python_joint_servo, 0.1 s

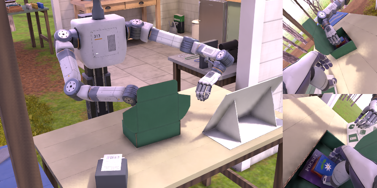R joints 54 8 -52 63 73 -74 -54, 592 39 55, 0 0 -100, -1 100 0, 50, tips 14 13 124, 21 77 125, 4 78 125, -12 78 121, -28 82 109. L joints 68 45 -59 53 113 -82 -80, 635 321 155, 3 -14 -99, -16 98 -14, 36, tips 15 -22 124, 21 -72 125, 4 -73 125, -13 -73 122, -27 -75 109. Torso joints 715. Base. Camera 1935 -630 880, -83 39 -40, 44 90 -5
right.servo_j([0.941, 0.137, -0.899, 1.092, 1.272, -1.291, -0.940])
right.gripper.move(0.050)
right.move_thumb(0.014, 0.013, 0.124)
right.move_index(0.021, 0.077, 0.125)
right.move_middle(0.004, 0.078, 0.125)
right.move_ring(-0.012, 0.078, 0.121)
right.move_little(-0.028, 0.082, 0.109)
left.servo_j([1.182, 0.784, -1.030, 0.923, 1.970, -1.437, -1.389])
left.gripper.move(0.036)
left.move_thumb(0.015, -0.022, 0.124)
left.move_index(0.021, -0.072, 0.125)
left.move_middle(0.004, -0.073, 0.125)
left.move_ring(-0.013, -0.073, 0.122)
left.move_little(-0.027, -0.075, 0.109)
torso.move(0.715)
base.move(0.000, 0.000, 0.000)

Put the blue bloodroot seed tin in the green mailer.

right.servo_j([0.940, 0.136, -0.900, 1.088, 1.272, -1.290, -0.942])
right.gripper.move(0.035)
right.move_thumb(0.014, 0.019, 0.124)
right.move_index(0.021, 0.074, 0.125)
right.move_middle(0.004, 0.076, 0.125)
right.move_ring(-0.012, 0.077, 0.121)
right.move_little(-0.028, 0.081, 0.109)
left.servo_j([1.183, 0.782, -1.030, 0.920, 1.970, -1.438, -1.389])
left.gripper.move(0.027)
left.move_thumb(0.016, -0.029, 0.123)
left.move_index(0.021, -0.068, 0.124)
left.move_middle(0.005, -0.071, 0.124)
left.move_ring(-0.013, -0.069, 0.122)
left.move_little(-0.027, -0.071, 0.109)
